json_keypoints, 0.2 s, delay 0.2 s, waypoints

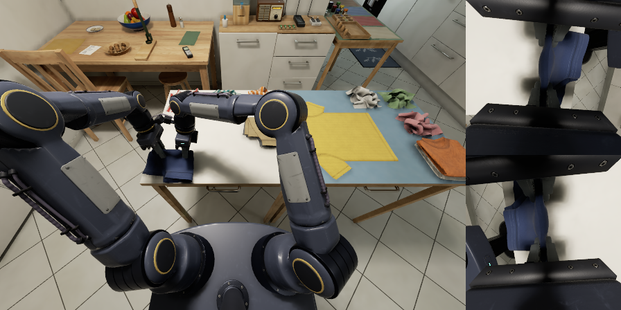R 431 191 874, -18 17 -97, 98 0 -19, 10. L 432 282 874, -19 -18 -97, -98 1 19, 11. Base. Head 0 56. Camera 44 2 1442, 56 0 -83, 0 -100 0
{"right": {"points": [453.0, 170.3, 990.0, 416.2, 191.3, 876.7, 445.9, 191.3, 871.1]}, "left": {"points": [454.6, 303.3, 989.9, 416.8, 282.4, 876.8, 447.3, 282.2, 871.0]}, "base": [0.0, 0.0, 0.000], "head": [-0.001, 0.979]}

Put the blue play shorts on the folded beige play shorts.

{"right": {"points": [451.7, 153.9, 1032.7, 416.5, 175.2, 919.3, 441.2, 175.1, 914.4]}, "left": {"points": [452.1, 289.9, 1032.1, 416.7, 269.0, 918.7, 442.7, 269.0, 913.6]}, "base": [-0.1, -0.3, 0.000]}
